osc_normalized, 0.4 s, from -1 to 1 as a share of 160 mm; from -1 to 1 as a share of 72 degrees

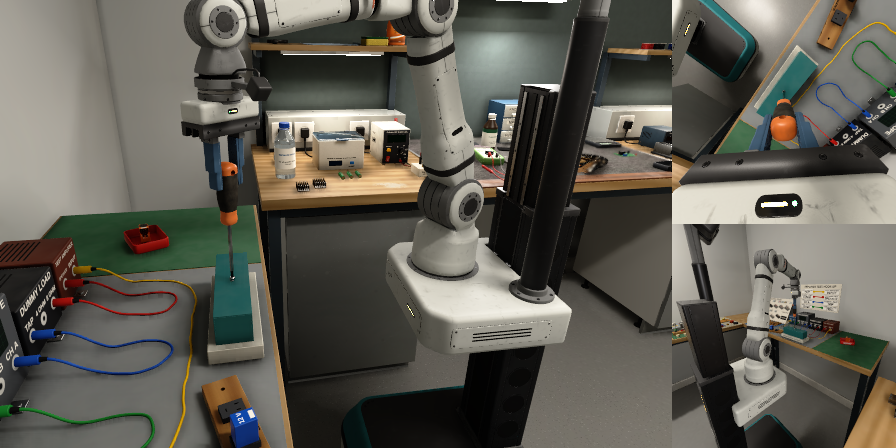R 525 187 264, 1 0 -100, 71 70 1, 31. Base. Camera 478 882 481, -17 -90 -39, -98 17 2

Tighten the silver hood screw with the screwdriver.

[0.004, 0.001, -0.001, 0.003, 0.001, -0.707, 0.62, 0.000, 0.000, 0.000]
